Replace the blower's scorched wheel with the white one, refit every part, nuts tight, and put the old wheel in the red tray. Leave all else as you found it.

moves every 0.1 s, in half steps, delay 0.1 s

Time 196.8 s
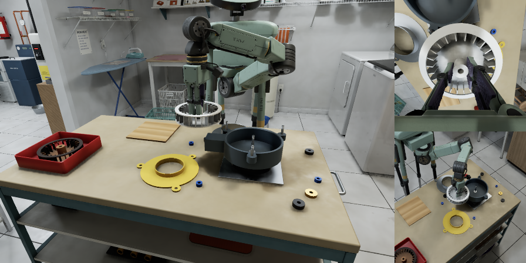C525 R503565434500600500449500414027e580532472

B499541500
B500539501
B500538501
B500535500
B500533500
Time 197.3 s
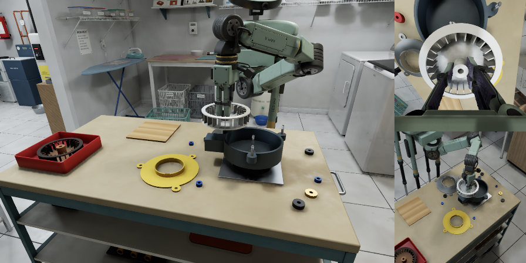C525 R525565428500600500449500414027e602532466

B500530500
B499526500
R500500500 B499523500
B500520500
B500516500
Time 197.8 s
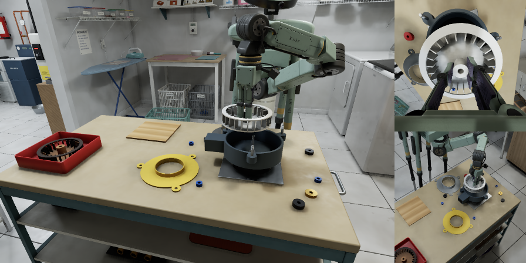C525 R541564424500600500449500414027e619532461

B500512500
B500508500
hold
hold
hold
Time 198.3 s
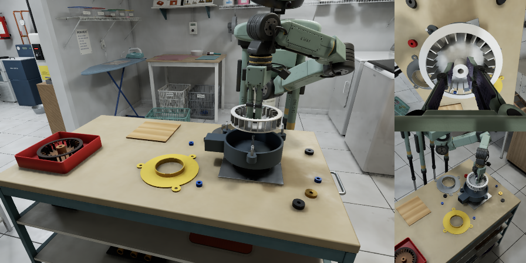C525 R546565423500600500449500414027e623532460

hold
hold
R498518501
R498538501
R500546500
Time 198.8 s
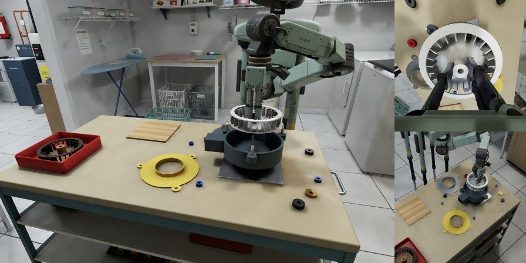C525 R545566423500600500449500414027e623533460

R500544500
R498534501
R498524501
R500520500
R501520502
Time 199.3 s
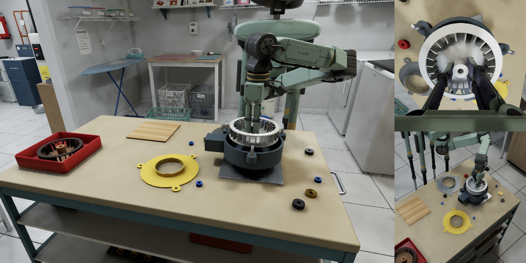C525 R545577423500600500449500414027e625537459

R500518500
R502518499
R502520499
R500520500
R500520500
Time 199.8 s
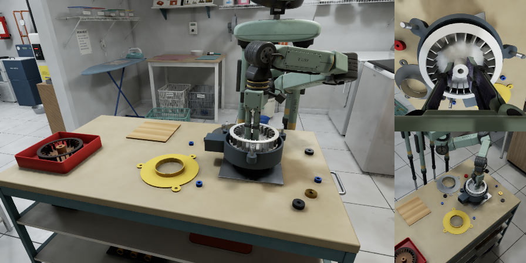C525 R545582423500600500449500414027e627540458

R500520500
R500518500
R500520500
R500520500
R500518500
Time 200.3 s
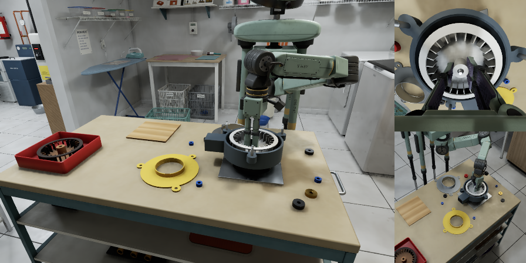C525 R545589423500600500449500414027e628542457

R500510500
hold
hold
R500500500500500500517
hold
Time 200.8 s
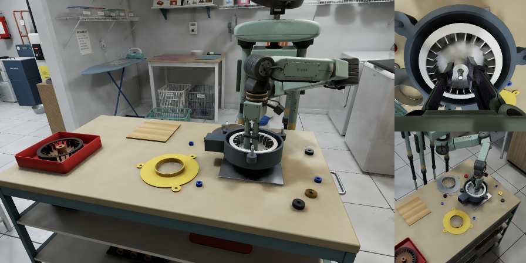C525 R545591423500600500449500414028e628543457

hold
hold
hold
hold
R500488500
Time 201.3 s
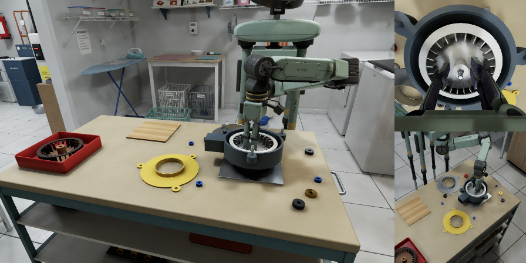C525 R545591423500600500449500414045e628543457

R500466500e496492501
R502444499
R503432497
R514442483
R532470461
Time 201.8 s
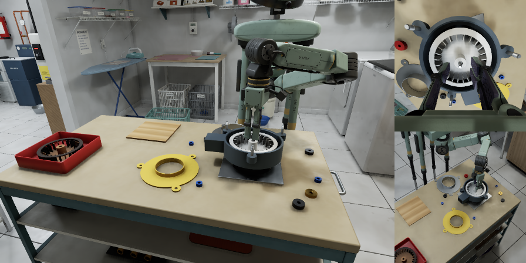C525 R546578422500600499449499414045e626539458

R549492441
R560500429
R564502424
R564504424
R564512424
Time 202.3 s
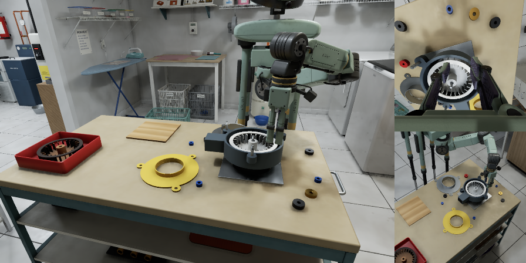C525 R562576403500600500449500414045e629540459

R561522427
R556538430
R550556439
R541572450
R529584464
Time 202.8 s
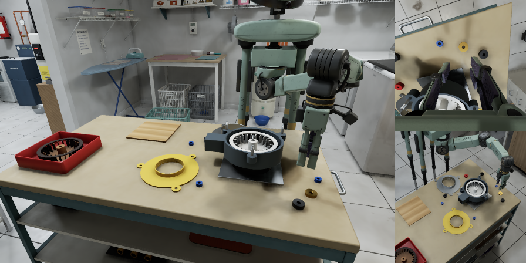C525 R576586386500600500449500414045e629545457

R516582478
R505566490e511542495
R501544496e508528498
R502520499
hold
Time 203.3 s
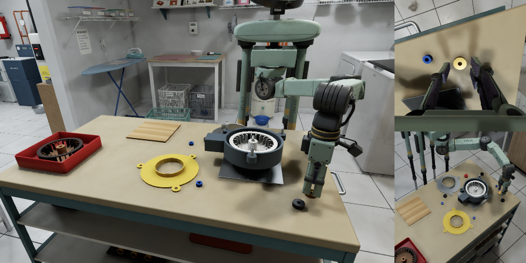C525 R579603382500600500449500414045e631556455

hold
hold
R498510501
R498520501
R500522500
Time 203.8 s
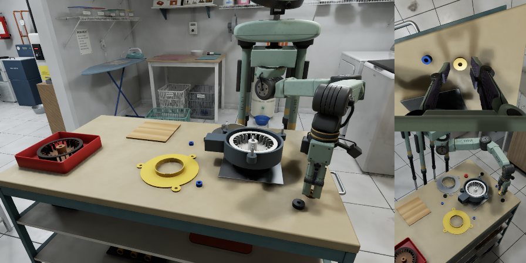C525 R579605382500600500449500414045e631556455

R500516500
R500508500
hold
hold
R500500500500500500474
hold
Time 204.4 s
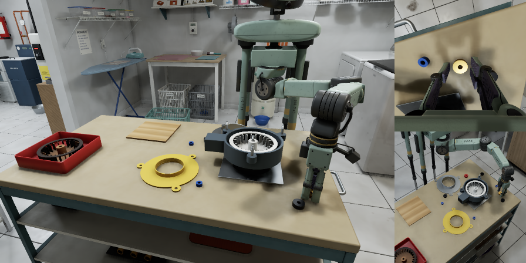C525 R579608382500600500449500414045e632558455

hold
hold
hold
hold
hold
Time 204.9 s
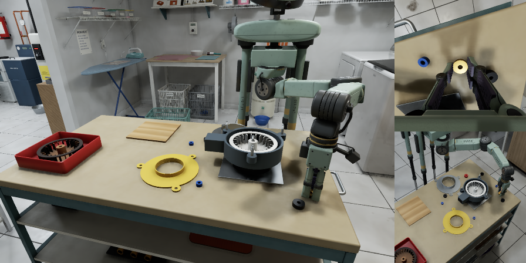C525 R579608382500600500449500414029e632558455

hold
hold
hold
R500474500
R500444500
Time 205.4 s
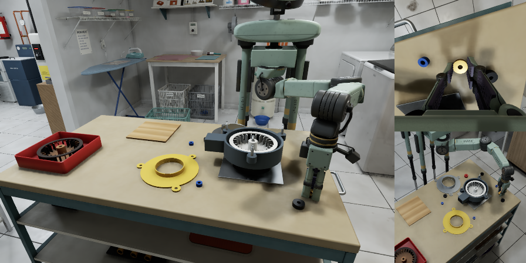C525 R579608382500600500449500414029e632558455

R498416501
R497400503
R494396508
R490404514
R476438530
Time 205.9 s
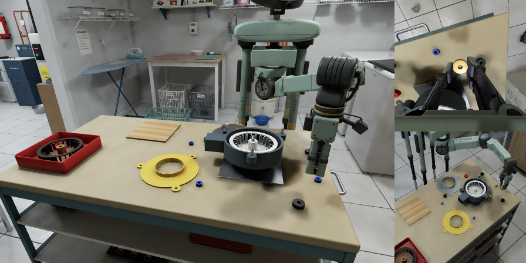C525 R578585383500600500449500414029e628546456

R458474548
R443494566
R434500579
R430500584e508498504
R428500587
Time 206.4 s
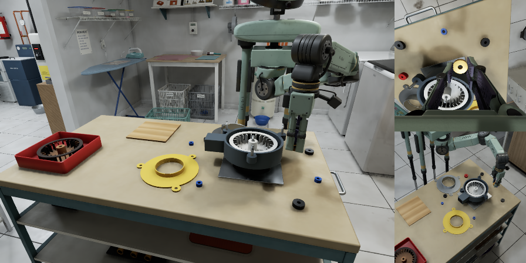C525 R566577397500600499449499414029e628541459

R428500585
R429500583
R441500568
R457502551
R477502526
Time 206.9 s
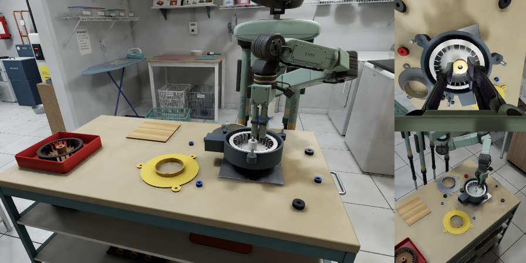C525 R548577419500600499449499414029e626538459

R492500509
hold
hold
R500510500
R498520501
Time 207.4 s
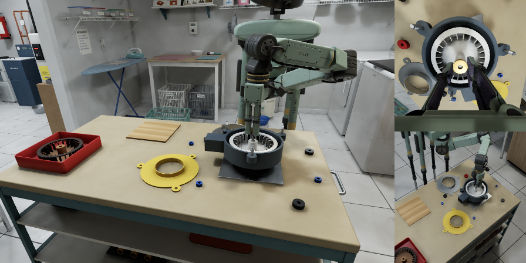C525 R545577423500600500449500414029e625537459

R500524500
R500524500
R500522500
R500520500
hold
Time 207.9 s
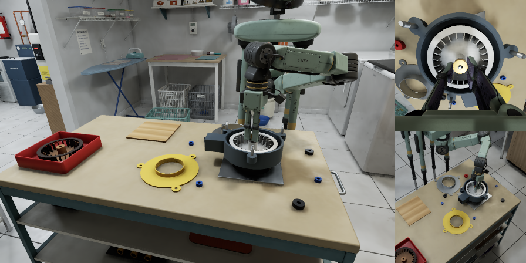C525 R545583423500600500449500414029e626540458

R500504500
hold
hold
R500500500
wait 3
R500500500500500500516
hold
hold
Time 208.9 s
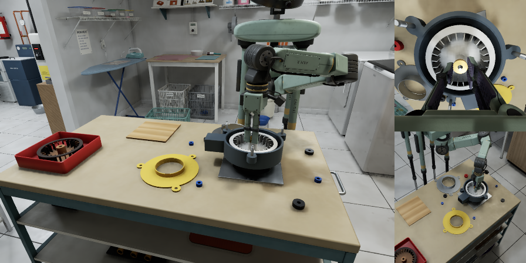C525 R545584423500600500449500414032e627540458

hold
hold
hold
R500492500
R501474502
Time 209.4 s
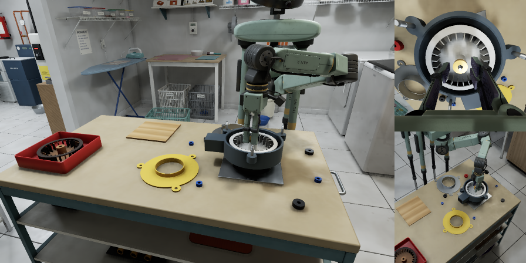C525 R545584423500600500449500414045e627540458

R508462512500502500500
R526464532
R544474554500502500500
R556484566500504500500
R560494574
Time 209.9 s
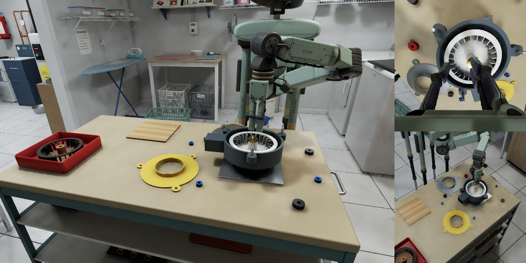C525 R552576431500600499448499415045e632536463

R561500577502502499500e567510546
R561506577502502499500e564520545
R561518575502504499500
R560532574
R551550564502504499500
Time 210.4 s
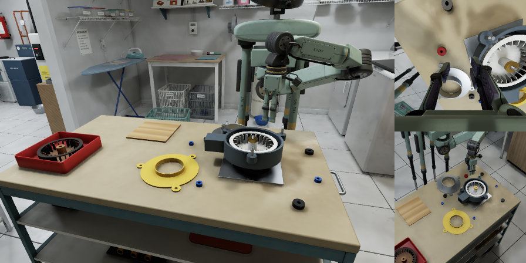C525 R568578452500600499445499416045e651540476

R541568552
R530580537502502499500
R520580523502502499500e527552513
R508568512502504499500e515544502
R502552506
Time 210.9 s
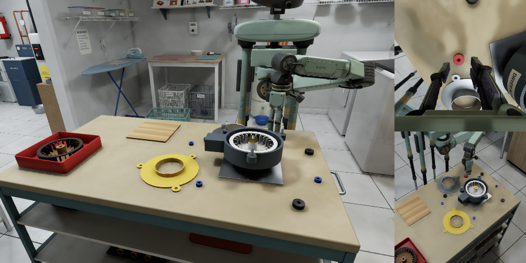C525 R577597463500600499443499418045e663551486

R501524502
hold
hold
hold
R500514500
R500526500
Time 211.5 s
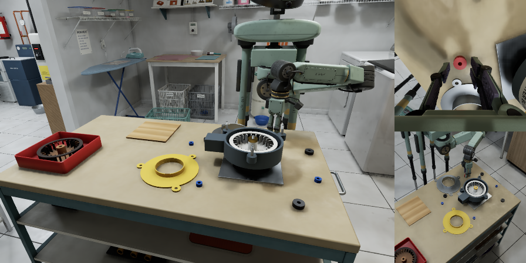C525 R577602463500600500443500418045e664555486

R500528500
R500520500
R500510500
hold
R500500500
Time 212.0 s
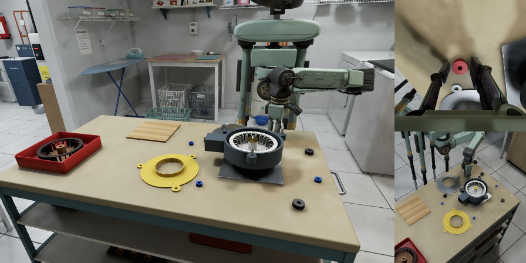C525 R577607463500600500443500418045e664557486

R500500500500500500474
hold
hold
hold
hold
hold
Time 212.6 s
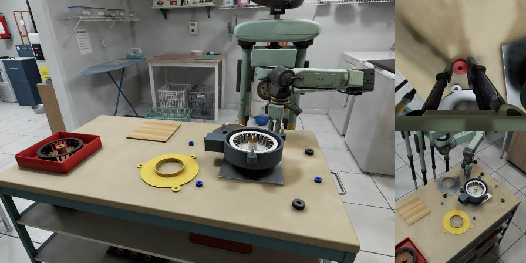C525 R577607463500600500443500418029e664557486

hold
hold
hold
hold
R499474498500492500500
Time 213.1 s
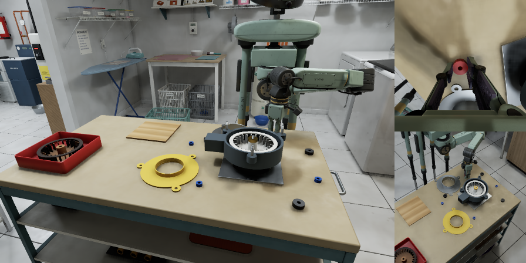C525 R577607463500600500443500418029e664557486

R499446496500484500500
R493420490500478500500
R483408480500474500500e474442489
R470406463502472499500e459436475
R457420450502472499500e448436466
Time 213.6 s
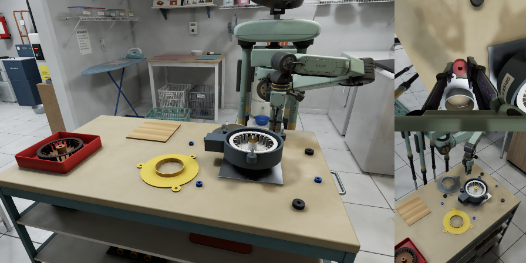C525 R576591461500600499456499410029e661547485

R446436435500472500500e440442460
R439454425498472501500e434452455
R433470418498470501500
R432484416498470501500
R432494416498472501500
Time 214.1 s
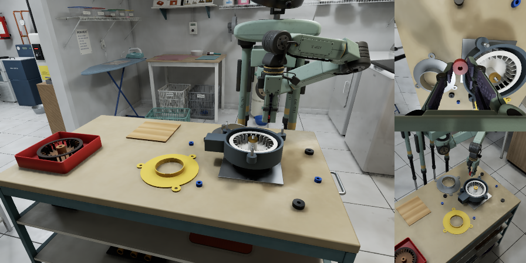C525 R561575443500600501482501402029e644532474

R433500418498472501500
R446510433496472501500e441500464
R461514449496474501500
R481512472498484501500
hold
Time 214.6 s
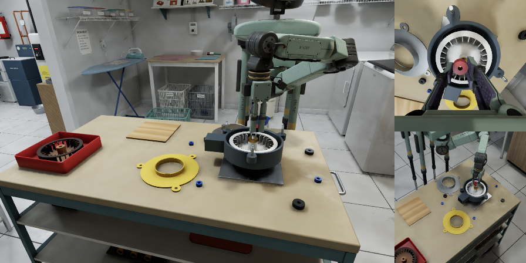C525 R546576424500600500508500400029e626529463

R499502498
hold
R498502501
R498510501
R498518501
